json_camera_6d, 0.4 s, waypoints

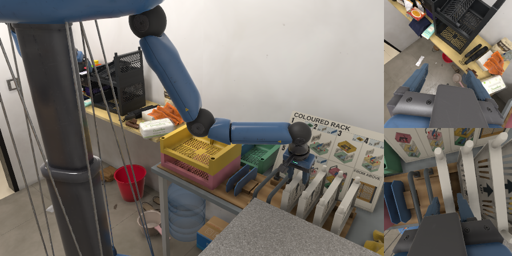R 389 178 1135, 21 72 66, 77 29 -56, 44. L -587 -312 1639, 5 40 92, 100 3 -7, 94. Base. Camera 1624, 0 -89 -45
{"right": {"position": [0.389, 0.178, 1.135], "rotation": [0.596, -0.631, 0.497, 0.774, 0.287, -0.564], "gripper": 0.044}, "left": {"position": [-0.587, -0.312, 1.639], "rotation": [0.056, -0.917, 0.394, 0.997, 0.030, -0.071], "gripper": 0.094}, "base": [0.000, 0.000, 0.000]}

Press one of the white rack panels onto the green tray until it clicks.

{"right": {"position": [0.396, 0.201, 1.157], "rotation": [0.594, -0.632, 0.498, 0.774, 0.280, -0.568], "gripper": 0.044}, "left": {"position": [-0.587, -0.312, 1.639], "rotation": [0.056, -0.917, 0.395, 0.997, 0.030, -0.071], "gripper": 0.094}, "base": [0.000, 0.000, 0.000]}
